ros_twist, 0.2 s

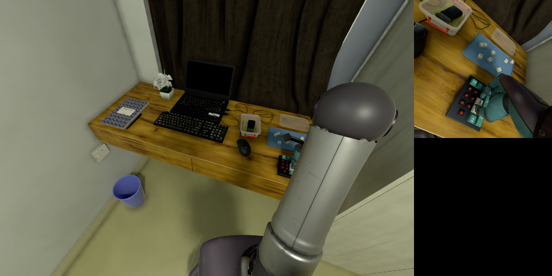R 470 -237 40, -22 9 -97, 90 -36 -24, 10, tips 15 28 125, 15 62 125, 6 44 68, -10 42 60, -21 41 54. Base. Camera 21 154 694, 68 1 -74, 1 -100 0

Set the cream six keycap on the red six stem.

twist: {linear: {x: 0.000, y: 0.000, z: 0.000}, angular: {x: 0.00, y: 0.00, z: 0.00}}
gripper: {position: 0.017}
thumb: {thumb_x: 0.000, thumb_y: 0.000, thumb_z: 0.000}
index: {index_x: -0.001, index_y: 0.005, index_z: 0.000}
middle: {middle_x: 0.000, middle_y: 0.003, middle_z: 0.006}
ring: {ring_x: 0.000, ring_y: 0.000, ring_z: 0.006}
little: {little_x: 0.000, little_y: -0.005, little_z: 0.005}
cmd_vel: {linear: {x: 0.000, y: 0.000}, angular: {z: 0.00}}
